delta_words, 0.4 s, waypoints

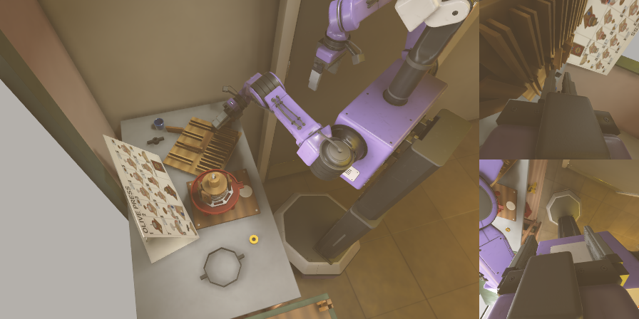R 275 653 701, 0 100 0, 70 0 71, 94. L -79 1000 778, -72 42 -55, -27 -90 -34, 17. Base. Camera 1085, 2 86 52, 100 -2 0

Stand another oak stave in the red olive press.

R right 0 L down 12 near 1 tipaway 0 B500500500
